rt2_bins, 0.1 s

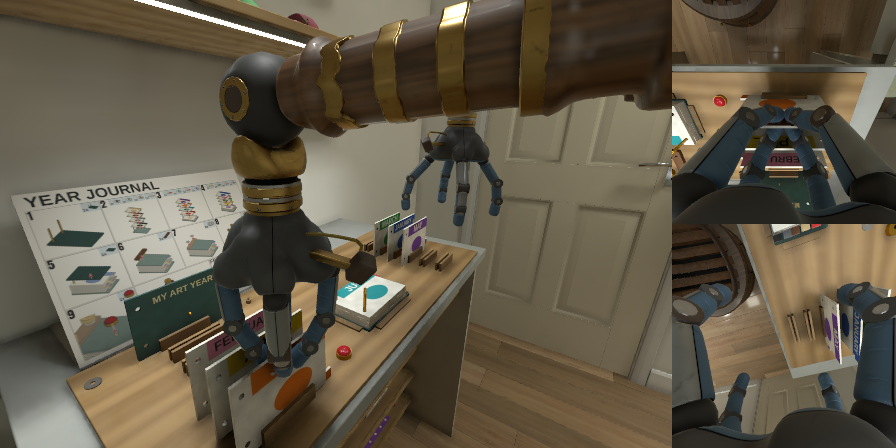R 473 -217 989, 3 1 -100, 49 -87 0, 177, tips 0 -98 179, 99 0 179, 0 99 179, -99 0 179. L 489 300 909, 0 0 -100, -71 70 0, 9, tips 0 14 180, 13 0 180, -1 -15 180, -15 0 180. Base. Camera 249 504 1168, 59 -75 -30, -79 -61 -1

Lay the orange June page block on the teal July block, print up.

0 132 140 130 129 125 131 24 128 128 128 128 128 128 128 128 128 128 128 128 128 128 135 128 128 128 255 128 123 125 122 127 124 129 134 124 134 129 124 128 128 128
